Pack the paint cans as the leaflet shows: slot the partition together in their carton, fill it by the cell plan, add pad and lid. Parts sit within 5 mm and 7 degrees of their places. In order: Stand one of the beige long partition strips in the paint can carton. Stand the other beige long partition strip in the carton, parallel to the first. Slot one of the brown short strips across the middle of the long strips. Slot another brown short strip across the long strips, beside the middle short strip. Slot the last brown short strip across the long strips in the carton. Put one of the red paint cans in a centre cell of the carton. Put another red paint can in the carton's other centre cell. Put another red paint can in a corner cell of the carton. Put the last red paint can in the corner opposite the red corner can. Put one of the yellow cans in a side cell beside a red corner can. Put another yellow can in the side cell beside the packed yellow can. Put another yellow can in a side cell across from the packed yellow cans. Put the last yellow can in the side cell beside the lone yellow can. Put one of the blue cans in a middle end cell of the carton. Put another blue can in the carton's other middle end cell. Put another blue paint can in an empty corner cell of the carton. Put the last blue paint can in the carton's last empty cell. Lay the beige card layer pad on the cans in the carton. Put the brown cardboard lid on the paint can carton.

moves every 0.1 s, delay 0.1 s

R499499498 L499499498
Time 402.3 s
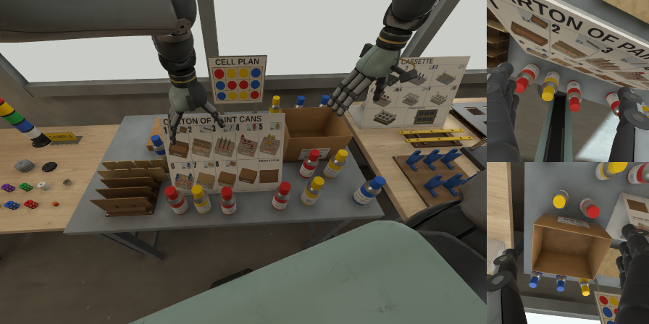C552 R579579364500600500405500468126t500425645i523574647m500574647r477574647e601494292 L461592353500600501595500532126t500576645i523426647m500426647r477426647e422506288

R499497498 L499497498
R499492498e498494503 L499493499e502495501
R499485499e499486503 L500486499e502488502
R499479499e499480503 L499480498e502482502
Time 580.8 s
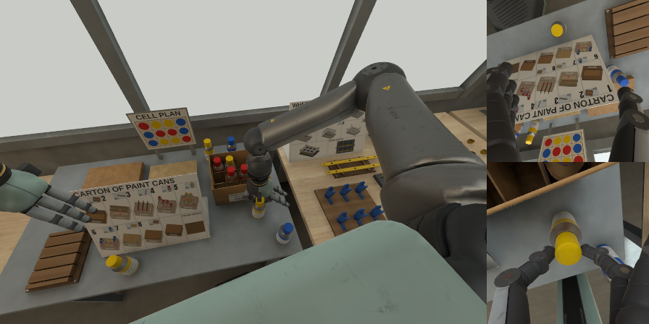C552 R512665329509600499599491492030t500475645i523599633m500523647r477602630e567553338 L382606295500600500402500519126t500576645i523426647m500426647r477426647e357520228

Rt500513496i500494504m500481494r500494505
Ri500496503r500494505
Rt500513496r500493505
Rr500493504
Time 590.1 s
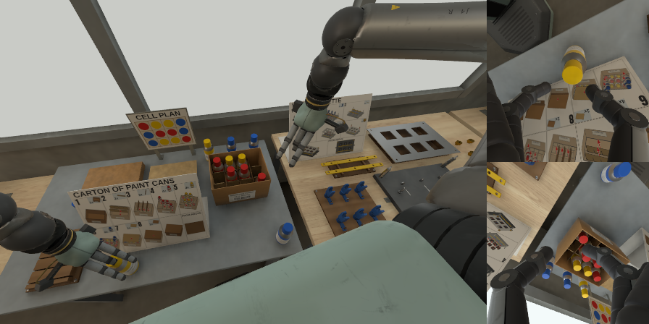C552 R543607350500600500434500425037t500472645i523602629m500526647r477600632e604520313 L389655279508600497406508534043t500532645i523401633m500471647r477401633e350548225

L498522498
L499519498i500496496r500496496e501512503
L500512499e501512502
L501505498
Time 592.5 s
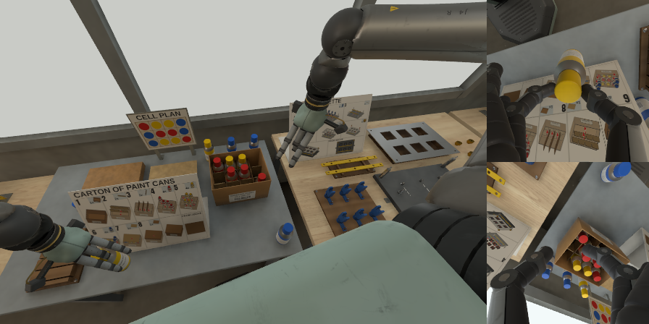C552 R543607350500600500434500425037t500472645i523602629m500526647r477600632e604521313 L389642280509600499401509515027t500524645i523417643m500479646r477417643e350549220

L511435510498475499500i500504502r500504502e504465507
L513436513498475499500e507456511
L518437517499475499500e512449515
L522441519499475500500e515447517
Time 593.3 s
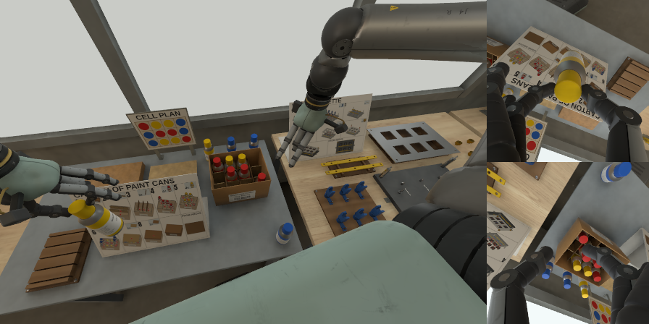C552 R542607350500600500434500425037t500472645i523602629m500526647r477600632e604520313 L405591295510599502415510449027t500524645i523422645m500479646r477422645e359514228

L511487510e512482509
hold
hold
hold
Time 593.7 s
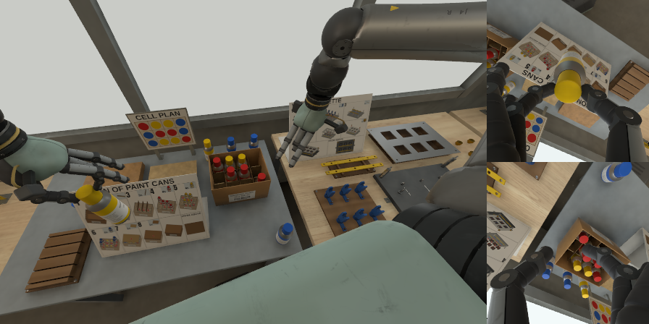C552 R542607350500600500434500425037t500472645i523602629m500526647r477600632e604521313 L409587299510599503418510444027t500524645i523422645m500479646r477422645e364506232

hold
hold
L500500499
L500500499
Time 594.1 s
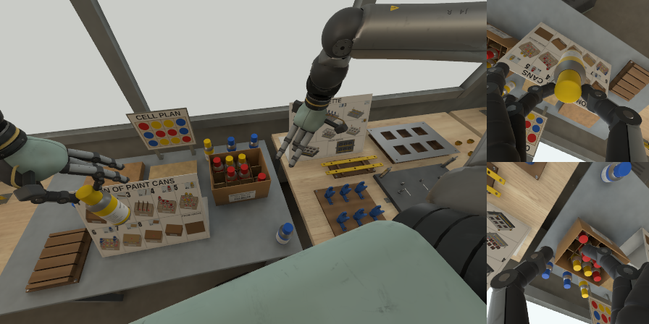C552 R543607350500600500434500425037t500472645i523602629m500526647r477600632e604520313 L409587299510599503418510444027t500524645i523422645m500479646r477422645e364506232

hold
L500499499
hold
hold
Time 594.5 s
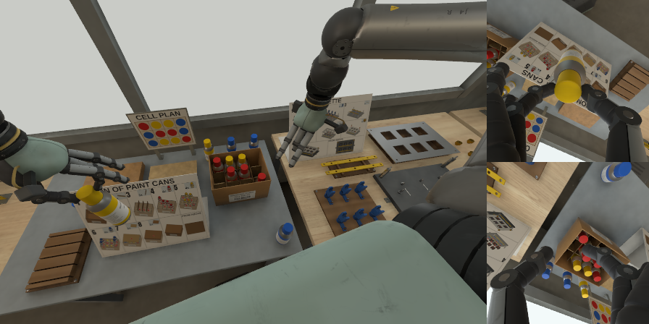C552 R543607350500600500434500425037t500472645i523602629m500526647r477600632e604521313 L409588299510599503418510444027t500524645i523422645m500479646r477422645e364506232

B500500497
B501501490
B502503480
B504505469
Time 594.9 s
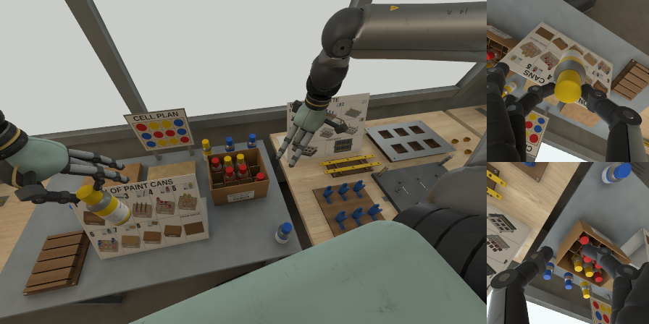C552 R543607350500600500434500425037t500472645i523602629m500526647r477600632e603521314 L409588299510599503418510444027t500524645i523422645m500479646r477422645e364506231

B505506458
B506507449
B507508441
B508510435
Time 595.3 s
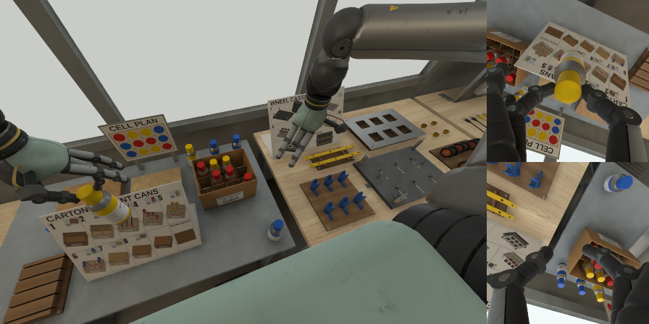C552 R543607350500600500434500425037t500472645i523602629m500526647r477600632e602520315 L409588299510599503418510444027t500524645i523422645m500479646r477422645e364506229

B508510429
B508510425
B509511422
B509511421
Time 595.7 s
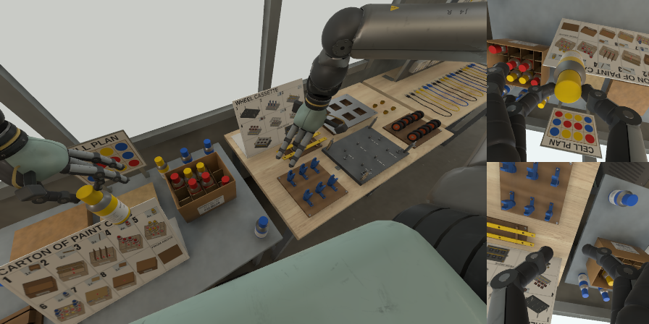C552 R543607350500600500434500425037t500472645i523602629m500526647r477600632e602521316 L409588299510599503418510444027t500524645i523422645m500479646r477422645e364506228

B510511420
B509511422
B509511427
B508510431
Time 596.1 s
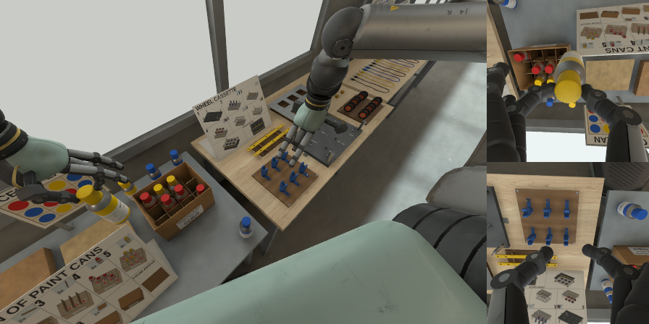C552 R543607350500600500434500425037t500472645i523602629m500526647r477600632e602521315 L409588299510599503418510444027t500524645i523422645m500479646r477422645e364506228

B507509437
B506507445
B505506453
B504505462
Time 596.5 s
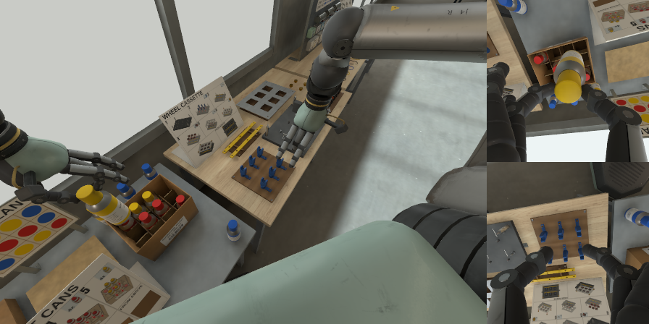C552 R543607350500600500434500425037t500472645i523602629m500526647r477600632e603521314 L409588299510599503418510444027t500524645i523422645m500479646r477422645e364506230

B503504472
B502503483
hold
hold
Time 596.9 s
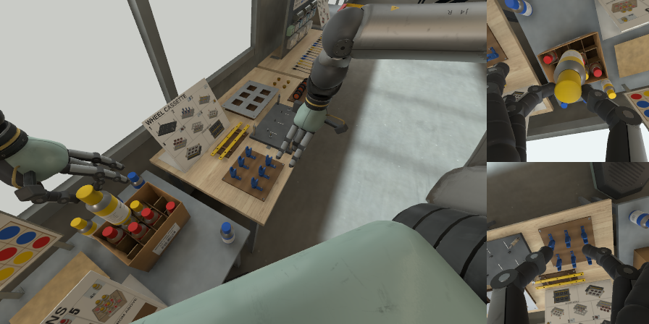C552 R543607350500600500434500425037t500472645i523602629m500526647r477600632e604521313 L409588299510599503418510444027t500524645i523422645m500479646r477422645e364506232

hold
hold
hold
L500501499
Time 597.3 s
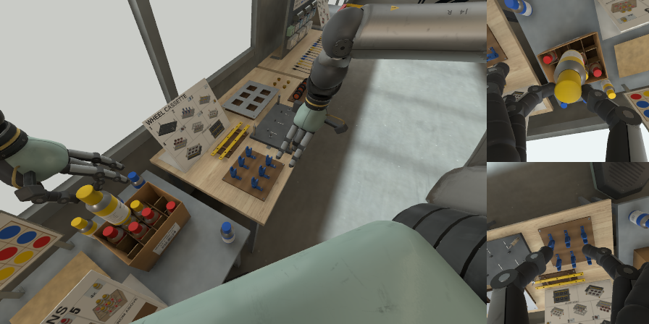C552 R543607350500600500434500425037t500472645i523602629m500526647r477600632e604521313 L409588299510599503418510444027t500524645i523422645m500479646r477422645e364506232

L499511498
L499524497
L499538497
L499548498e493519513
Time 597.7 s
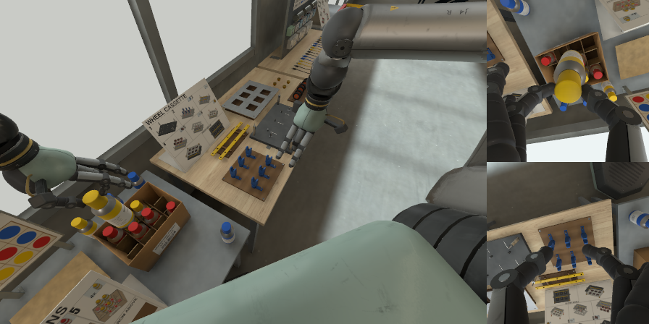C552 R542607350500600500434500425037t500472645i523602629m500526647r477600632e604521313 L409595299510599503418510444027t500524645i523422645m500479646r477422645e362509234

L500551498500499500500e492525516
L500549498e491530516
L500539498
L500528498
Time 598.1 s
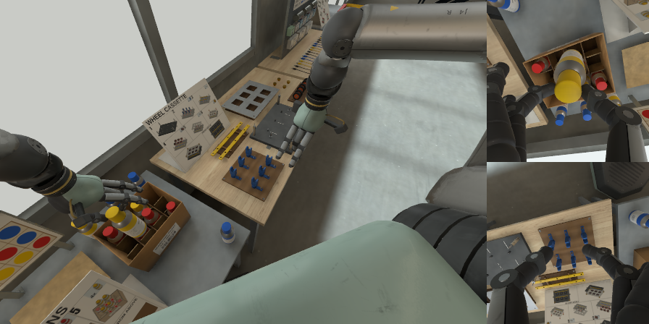C552 R543607350500600500434500425037t500472645i523602629m500526647r477600632e604521313 L409617298510599502418510443027t500524645i523422645m500479646r477422645e359520240

L501513498
L501503498
hold
hold
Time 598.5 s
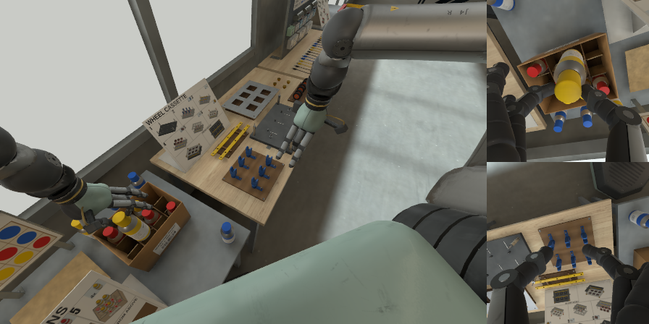C552 R543607350500600500434500425037t500472645i523602629m500526647r477600632e604521313 L409623298510599503418510443027t500524645i523422645m500479646r477422645e358524242

hold
hold
hold
L499498498
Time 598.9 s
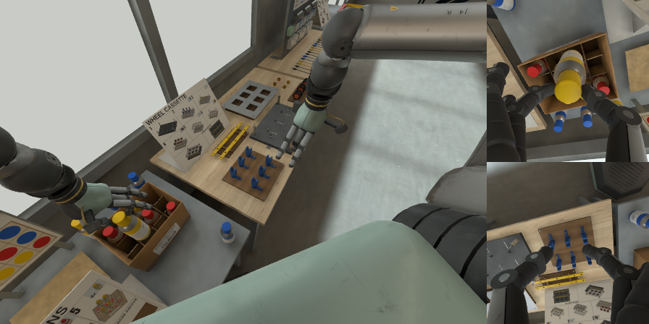C552 R543607350500600500434500425037t500472645i523602629m500526647r477600632e604521313 L409623298510599503418510443027t500524645i523422645m500479646r477422645e358524242

hold
hold
hold
L501509500e499510506
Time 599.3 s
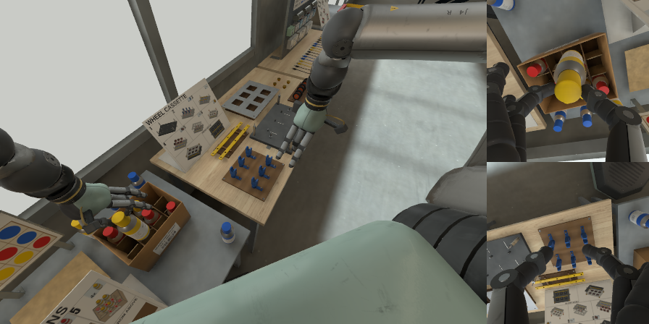C552 R543607350500600500434500425037t500472645i523602629m500526647r477600632e604521313 L408623298510599503418510443027t500524645i523422645m500479646r477422645e358524242

L501521501e498519510
L500532500
L500536500
L501540499e498528511
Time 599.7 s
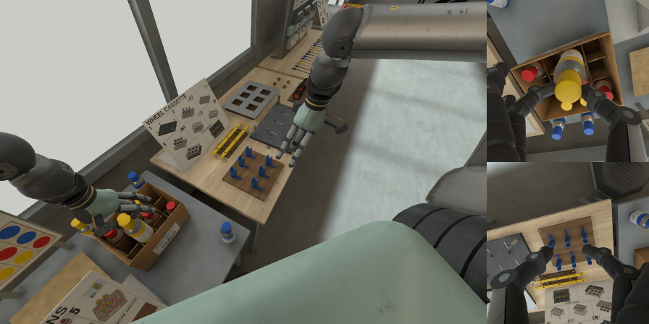C552 R543607350500600500434500425037t500472645i523602629m500526647r477600632e604520313 L408633299510599503418510443027t500524645i523422645m500479646r477422645e357530244

L501540499e499530511
L501540499499500500500
L502539501499500501500
L502535500
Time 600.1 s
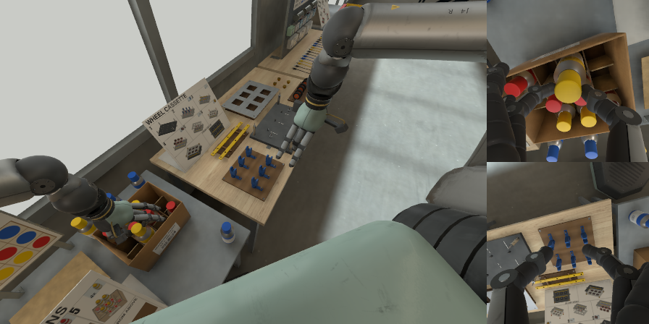C552 R543607350500600500434500425037t500472645i523602629m500526647r477600632e604520313 L409651299510599501418509443027t500524645i523422645m500479646r477422645e357541250

L501528500500500500500e502523507
L500519499e500520502
L500512498
L500504499
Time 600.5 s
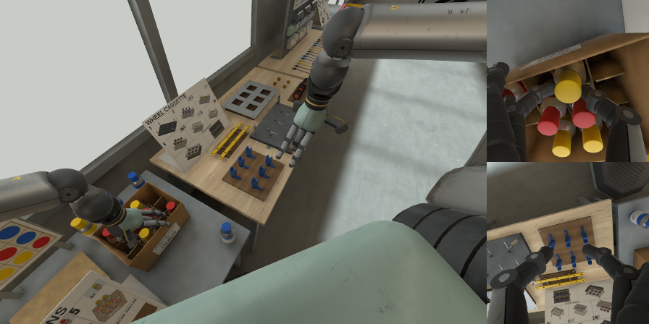C552 R543607350500600500434500425037t500472645i523602629m500526647r477600632e604520312 L409663299510600501418508443027t500524645i523422645m500479646r477422645e359551253

hold
L500499499
hold
Lt500489497m500514496
Lt500496499m500505499
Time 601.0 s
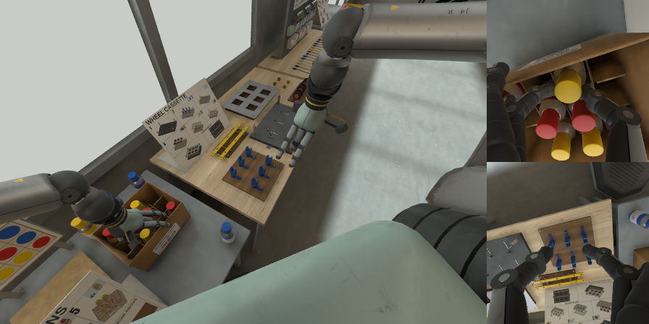C552 R543607350500600500434500425037t500472645i523602629m500526647r477600632e604520312 L409664299510600501418508443027t500524645i523422645m500479646r477422645e358552254

Lt500501500m500499500
hold
Lt500501500
Lt500501500m500500499
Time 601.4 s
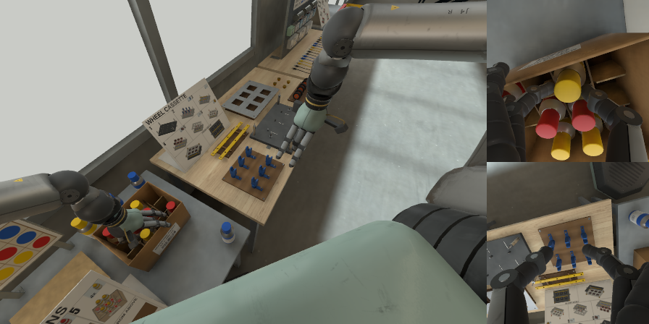C552 R543607350500600500434500425037t500472645i523602629m500526647r477600632e604520313 L409664299510600501418509443031t500525645i523422645m500476647r477422645e358552254

Lt500503500m500498500
Lt500503500m500498500
hold
Lt500501500i500491495r500491495
Li500486492m500499500r500486492
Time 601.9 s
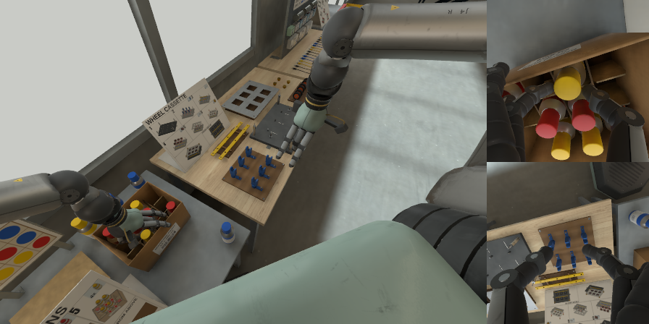C552 R543607350500600500434500425037t500472645i523602629m500526647r477600632e604520313 L409664299510600501418508443035t500528645i523422645m500475647r477422645e358552254

Li500486492r500486492
Li500487491r500487491
Li500489492r500489492
Li500491493r500491493
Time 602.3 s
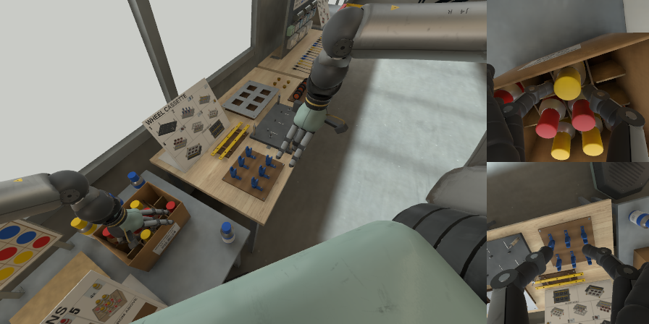C552 R543607350500600500434500425037t500472645i523602629m500526647r477600632e604520313 L409663299510600501418508443036t500528645i523408637m500474647r477408637e358552254

L500497499t500501500m500498500
L500485499t500504500i500496497m500495500r500496497
L499472499500499500500
L490468500500495500500t500504500
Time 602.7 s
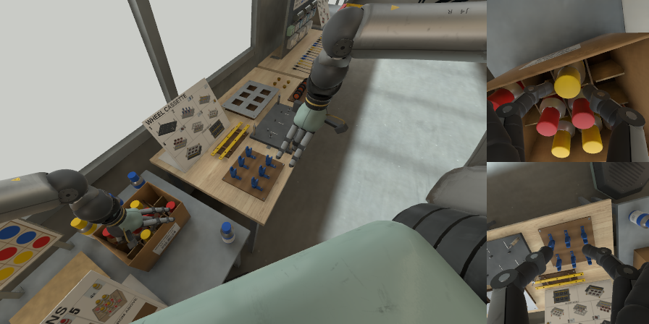C552 R543607350500600500434500425037t500472645i523602629m500526647r477600632e604520312 L409661299510600501418509443039t500529645i523399630m500472647r477399630e358550253

L478472503500490501500
L459483506501483501500e492491477
L444494508501477501500e491496474
L438500508500474501500e492500477
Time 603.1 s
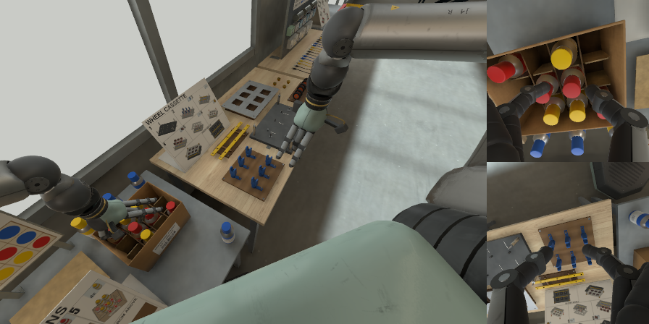C552 R542607350500600500434500425037t500472645i523602629m500526647r477600632e604520313 L399650301508600503428508431045t500532645i523397629m500469647r477397629e355545245

L436501508500472501500
L436502508501471501500
L438501509501471502500
L439501509500473502500
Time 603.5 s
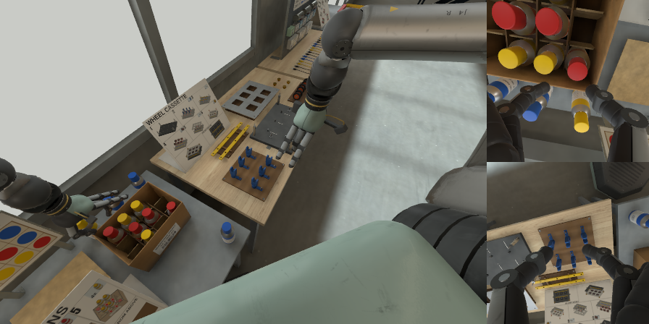C552 R543608350500600500434500425037t500472645i523602629m500526647r477600632e604521313 L372651306506600507461509408046t500533645i523397629m500469647r477397629e352547236

L442501508500476502500e501501506
L453500507500483502500e502499510
L466499505501489502500
L483499502
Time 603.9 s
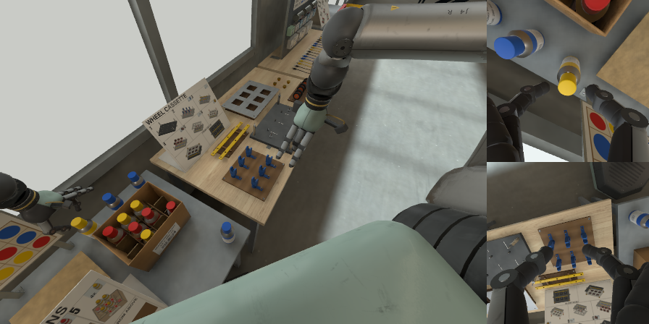C552 R543607350500600500434500425037t500472645i523602629m500526647r477600632e604520313 L347651310501600508495508400046t500533645i523397629m500469647r477397629e353547237

hold
hold
L501499499
L500501499t500499500m500501500
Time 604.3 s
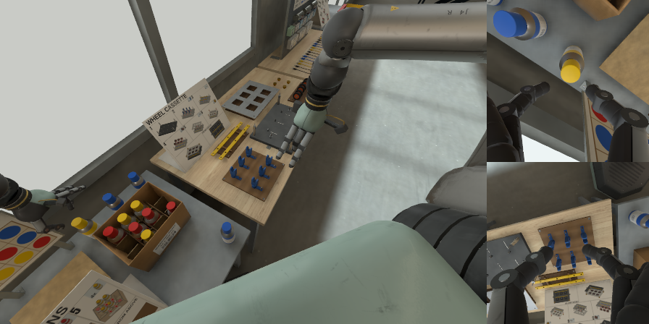C552 R543607350500600500434500425037t500472645i523602629m500526647r477600632e604521313 L343651311500600509499509400046t500533645i523397629m500469647r477397629e353548237

L500509499t500496499i500501501m500505499r500501501
L501517499t500499500i500501500m500501500r500501500
L501523499
L501523499i500499499r500500499
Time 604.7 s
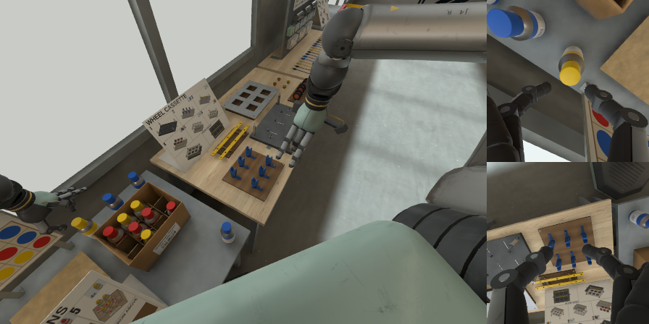C552 R543607350500600500434500425037t500472645i523602629m500526647r477600632e604521313 L343655311500600509499509400041t500531645i523398629m500472646r477398629e353549238

L501520498i500496496r500496496
L501515498i500496496r500496496
L501508499
Li500496497
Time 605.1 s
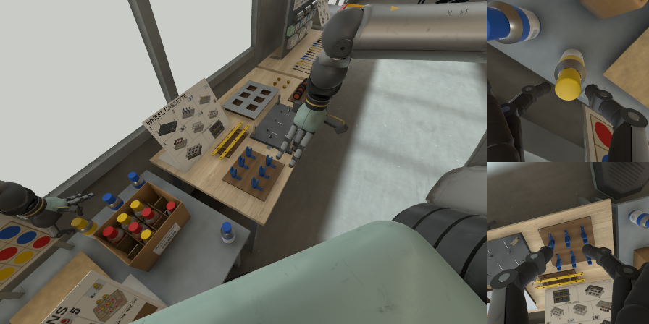C552 R543607350500600500434500425037t500472645i523602629m500526647r477600632e604521313 L343664311500600509499509400043t500531645i523400631m500471647r477401632e354554241

hold
Lt500498500i500497497m500502500
L500499499t500494500m500505500r500496496
Lt500491500m500508500
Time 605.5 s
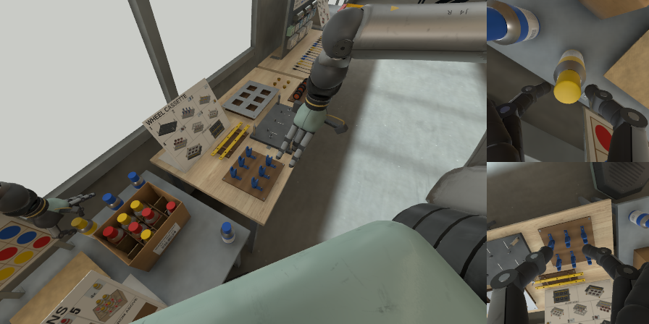C552 R543607350500600500434500425037t500472645i523602629m500526647r477600632e604521313 L343665311500600509499509400043t500531645i523397629m500471647r477402633e354554241

Lt500489500m500511500
Lt500497499i500501501m500504499
Lt500494498i500504504m500510497r500498498
Lt500489496i500506505m500517494r500501501
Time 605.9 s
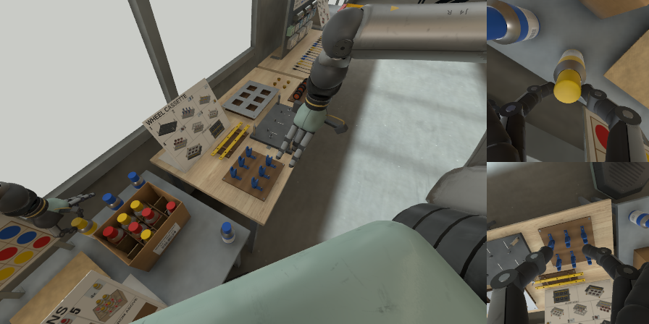C552 R543607350500600500434500425037t500472645i523602629m500526647r477600632e604521313 L343665311500600509499509400030t500524645i523397629m500477647r477402633e354554241

Lt500487496i500506505m500519493r500504503
Lt500486496i500506505m500519493r500505504
Li500506505m500519493r500505504
Li500507505r500506504
